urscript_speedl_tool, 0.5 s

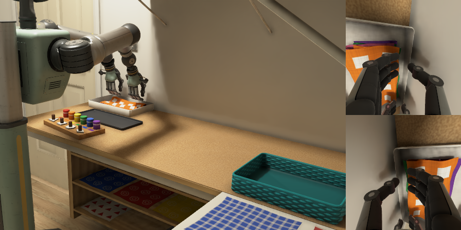R -167 516 2122, 23 92 32, -53 40 -75, 17, tips 0 -18 145, 23 17 147, 0 16 147, -23 16 147. L -305 514 2225, 23 92 33, 54 -40 74, 19, tips 0 19 145, 23 -17 146, 0 -18 146, -23 -17 147. Base. Camera 1373, 1 28 96, 100 -3 0

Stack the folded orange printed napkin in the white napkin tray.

speedl(in_tool([-0.001, -0.012, -0.047, -0.03, 0.00, 0.00]), a=5) # right
rq_move(220) # right
set_thumb([0.000, 0.000, 0.000]) # right
set_index([0.000, 0.000, 0.000]) # right
set_middle([0.000, 0.000, 0.000]) # right
set_ring([0.000, 0.000, 0.000]) # right
speedl(in_tool([0.001, 0.008, -0.048, 0.03, 0.00, 0.00]), a=5) # left
rq_move(217) # left
set_thumb([0.000, 0.000, 0.000]) # left
set_index([0.000, 0.000, 0.000]) # left
set_middle([0.000, 0.000, 0.000]) # left
set_ring([0.000, 0.000, 0.000]) # left
set_base([0.000, 0.000, 0.000])
